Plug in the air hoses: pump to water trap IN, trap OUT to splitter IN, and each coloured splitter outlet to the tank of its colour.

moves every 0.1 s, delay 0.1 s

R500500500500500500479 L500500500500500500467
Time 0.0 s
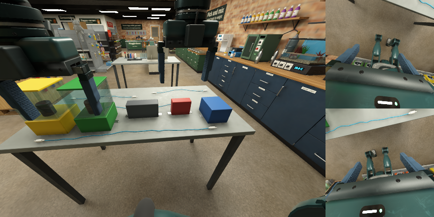C535 R516528324500600500599500513110e580486288 L453534292500600500599500514110e391493252

R503504501501503499500 L494504502500497501500
R508510503502507499500 L485510505501493502500
R514519506503511498500 L472518510502489503500
R520526509503515497500 L461525514503485504500
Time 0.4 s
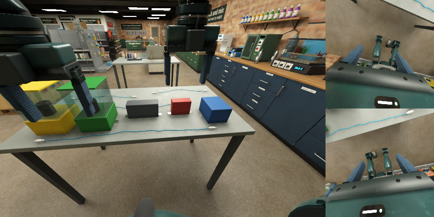C535 R519532326501600503600499504089e583486287 L447538294497600501597502523082e388496251

R524531510504518496500 L454529516504483504500
R526533511504518497500e515504496 L452529516504483504500e481520487
R527533511505518497500 L452529516504483505500
R528533511505518496500e515511502 L453528517504483505500
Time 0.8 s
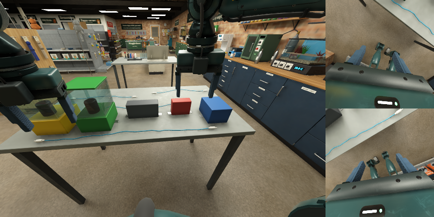C534 R529545330507599507597494478089e589489286 L427550301491599505589506546077e380505246

R528534512504519496500e516516507 L452529517503484505500
R528535512504519496500e517521509 L452529517503484505500
R528535512505518496500e516522509 L452529517504484505500
R527534511505518496500e516523509 L453528517504484505500
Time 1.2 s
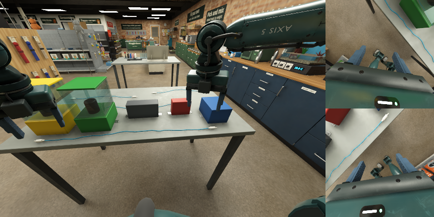C535 R541560335516598511588491452089e596496290 L408562308483598506575508566077e375513243

R527533511504518497500e514522509 L453528517504484504500e491522499
R526533511504518497500e513524509 L453529517503483504500e491526502
R525533511505518496500e511523508 L453529517504483505500e493523503
R524531511505518496500e510524509 L453529517504482506500e497517503
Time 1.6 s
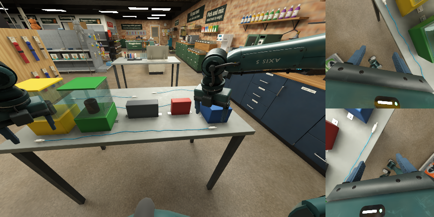C535 R552574340523597512571491431089e601506293 L388574315476597506556509582077e372523243

R523529510505518496500e507522508 L455528516504482505500e498516506
R521528509504518496500e505519507 L458527515504482505500
R519526508504518496500e504519507 L462525514505482505500
R517523507505518497500e502517507 L465523514505482506500
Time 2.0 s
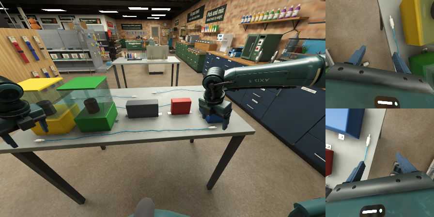C535 R561586344532594510550493414089e604515297 L370586321468595504532507595077e371528246

R515521506505519497500 L471521512504482505500e502512513
R512519506505518496500 L476519510504481505500e503511514
R508516504504517496500e497514508 L482516507504482505500
R506512503504515497500e499515507 L488511505504485505500
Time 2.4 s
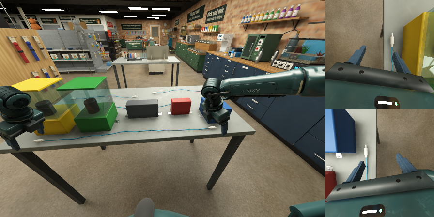C535 R566594346539592508526497403089e603520300 L360594325461592499505503600077e373531252

R504509501503512498500 L494507503503488503500
R501505501502508499500 L497505502502492502500
R500502500501505499500 L499503501501495501500
R500501500 L500501500501498501500
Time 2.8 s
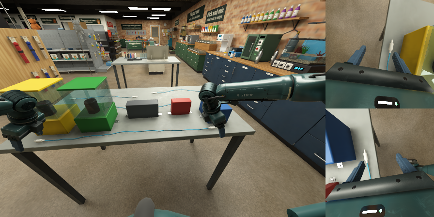C535 R567596346542591505513500401089e602523301 L358597325458591496492501600077e374532255

hold
R500500500500500500500
hold
hold
R503505506503500500486 L495506503500499500500
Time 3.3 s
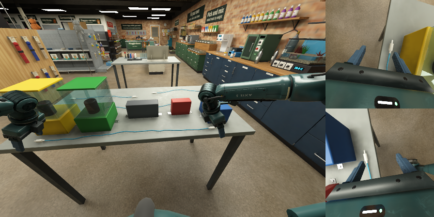C535 R567597346542591505512500401089e602523302 L358596325458591496491500600077e374532255

R506511513505501501500 L489512506500498500500
R507517515506501501500 L487518508500498500500
R506519514506500501500 L488521508500498500500
R504519508 L492520505
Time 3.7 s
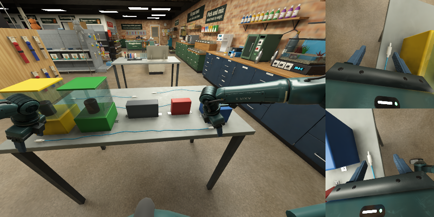C535 R570603352541590512511508401075e602526302 L353603328458591495488500599077e375534259

R503516505 L496516503
R501511502 L499510501
R500506500500500500486 L500506500
R500504497496500500500
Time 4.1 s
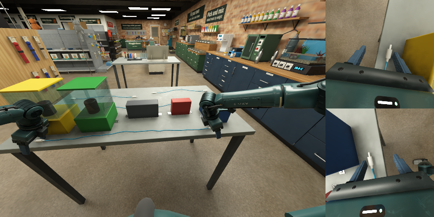C535 R570608353541590512511508401069e602528303 L352608329458591495488500599077e376536260

R500504494492500499500 L500501500
R500502495493500499500
R500501498
hold
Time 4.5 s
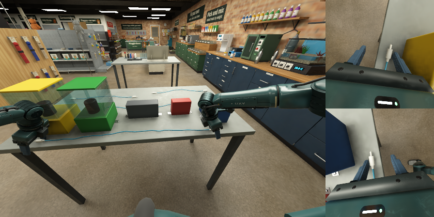C535 R570609351542591505511500401061e600529304 L352608329458591495488500599077e376537260

R500500500500500500460 L500500500500500500460
R500500500500500500460 L500500500500500500460
R500500500500500500460 L500500500500500500460
R500500500500500500460 L500500500500500500460
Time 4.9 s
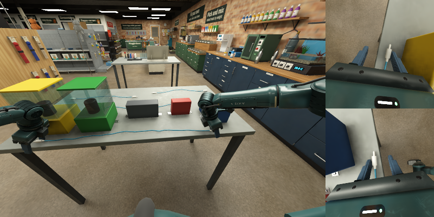C535 R570609351542591505511500401037e600529304 L352608329458591495488500599054e376537260

R500500500500500500462 L500500500500500500460
L500500500500500500460
L500500500500500500463
hold
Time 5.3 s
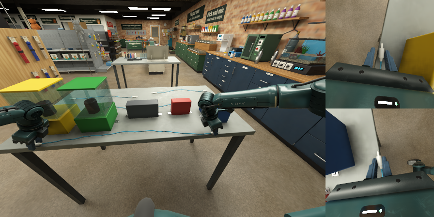C535 R570609351542591505511500401013e600529304 L352608329458591495488500599018e376537260

hold
hold
hold
hold
R502490497 L502490496
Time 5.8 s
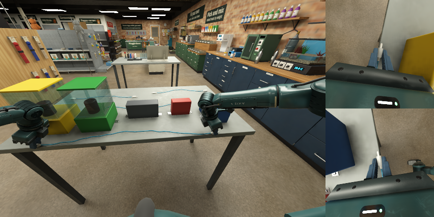C535 R570609351542591505511500401013e600529304 L352608329458591495488500599013e376537260

R504479493500500501500 L504480492500500499500
R507471489499500505500 L508471488501500495500
R509470487498500510500 L512470485501500490500
R511470487498500514500 L515471484501499486500
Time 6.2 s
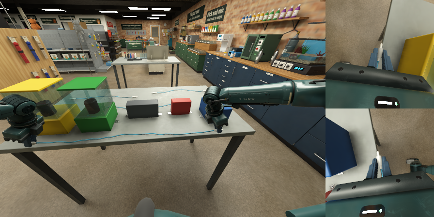C535 R573598348535593504511500401013e608526298 L355598324464593497488499599013e373534253

R513472487498499516500e530497468 L517472484501499484500e494492479
R515473488498499516500 L519473484501499483500
R516473488498499516500 L520473483502499483500
R517472488498500517500 L522473483502499483500
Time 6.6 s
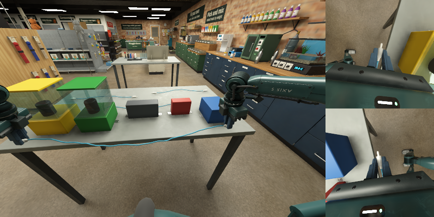C535 R579587342513599502513500401013e620526284 L363586318487599499487500599013e370532244

R518472488497500517500 L524473483502500482500
R520473488497499517500 L525474483502500482500
R521474489498499517500 L526474483502499482500
R521474490498500517500 L527474483501499483500
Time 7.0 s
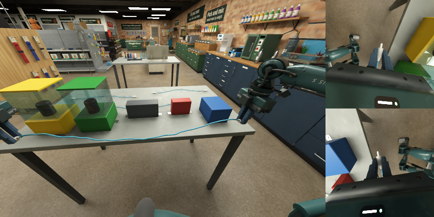C535 R587575337488599499513500401013e628531272 L373575310512599502487499599013e368533235

R521475491498500516500 L527475485501499483500
R518479493498499514500 L523480488501500485500
R514484495498499511500 L518485491501500488500
R508492497499500506500 L510491495
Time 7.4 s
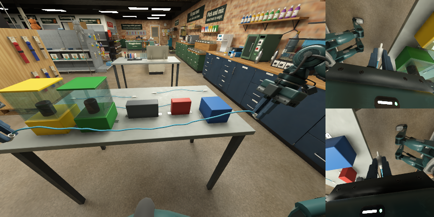C534 R595566334468595496514500401013e630534267 L383566305532595504487500599013e367535231

R503497499 L504497498
R500500500500500500500
hold
hold
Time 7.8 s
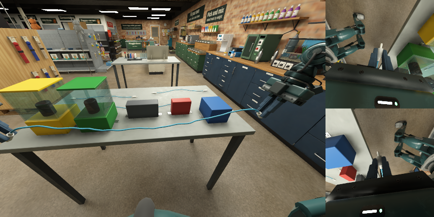C535 R595566334466594495514500401013e631534266 L384566304534594504486500599013e367535230

hold
hold
hold
R500496500e500494500 L500496500e500495499
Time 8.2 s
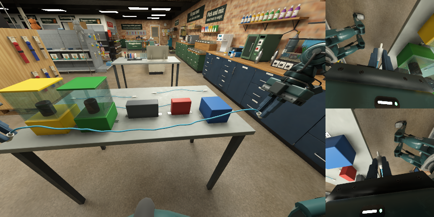C535 R595566334466594495514500401013e631534266 L384566304533594504486500599013e367535230

R500489500e500487500 L500489500e500487499
R500480500e500479500 L500480500e500479499
R500475500e500476500 L500475500e500476500
R500472500e500474501 L500472500e500475500
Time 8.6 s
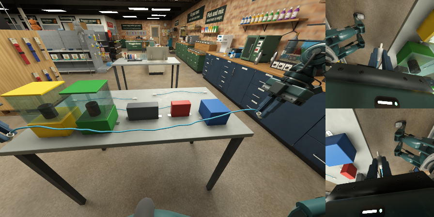C535 R595565334466594496514500401013e631534266 L384565304533594504486500599013e367535230

R500474500e500475501 L500474500e500476500
R500478500e500477500 L500478500500500499500e500477499
R500486500e500483499 L500486500e500482499
hold
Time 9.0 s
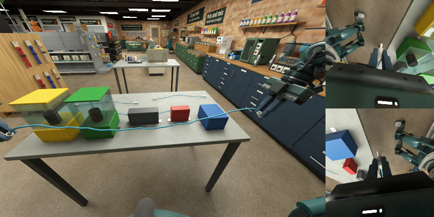C534 R595565334466594495514500401013e631534266 L384565304534594504486500599013e367534230

hold
hold
hold
hold
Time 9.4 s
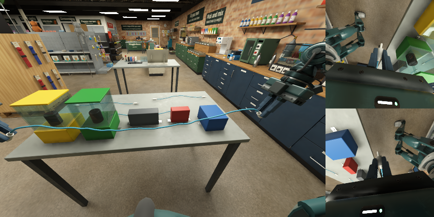C535 R595565334466594495514500401013e631533266 L384565305534594504486500599013e367534230

hold
hold
hold
B499497496
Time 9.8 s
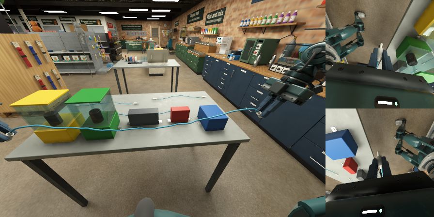C535 R595565334466594496514500401013e631533266 L384565305534594504486500599013e367534230

B496491487
B492484476
B488478467
B486473459
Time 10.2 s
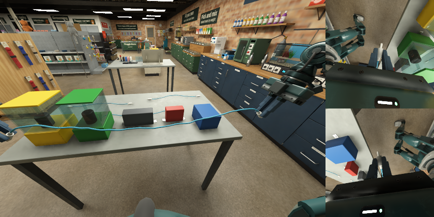C535 R595565334466594495514500401013e631533266 L384565305534594504486500599013e368534230

B484469453
B483466449
B482465447
B482466448
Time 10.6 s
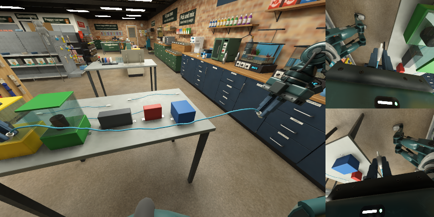C535 R595565334466594496514500401013e630533266 L384565305534594504486500599013e367534230

B483467451
B484471456
B487475462
L499500500 B490481470
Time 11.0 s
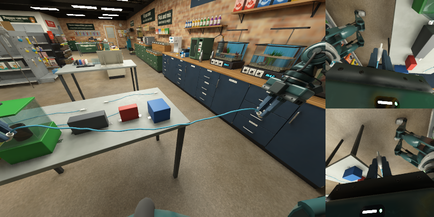C535 R595565334466594496514500401013e630533266 L384565305534594504486500599013e367534230

R499499500 B494487480
B497494491
B502497495
B507495491
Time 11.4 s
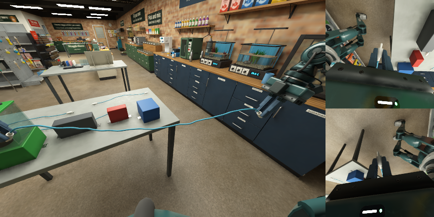C534 R595565334466594496514500401013e630533266 L384565305534594505486500599013e367534231

B513489481
B519482472
B525477463
B529473456
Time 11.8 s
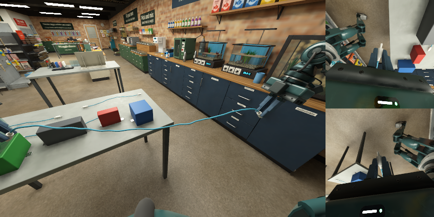C534 R595565334466594496514500401013e631533266 L384565305534594505486500599013e368534231

B533469450
B537465445
B539463440
B541460437
